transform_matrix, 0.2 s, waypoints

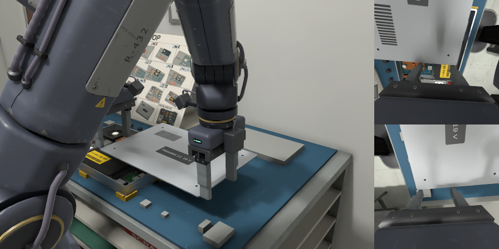R 415 -214 83, 0 -4 -100, 100 0 1, 70. L 416 105 83, 0 3 -100, -100 0 0, 70. Base. Camera -31 -532 431, 69 61 -39, 66 -75 -2
right matrix: 0.003 1.000 0.005 0.415 0.999 -0.002 -0.045 -0.214 -0.045 0.005 -0.999 0.083; gripper: 0.070
left matrix: -0.001 -1.000 -0.005 0.416 -0.999 0.001 0.033 0.105 -0.033 0.005 -0.999 0.083; gripper: 0.070
base: 0.000 0.000 0.000

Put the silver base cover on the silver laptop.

right matrix: 0.002 1.000 0.008 0.394 1.000 -0.002 -0.004 -0.148 -0.004 0.008 -1.000 0.084
left matrix: -0.002 -1.000 -0.004 0.396 -1.000 0.002 0.000 0.149 0.000 0.004 -1.000 0.085
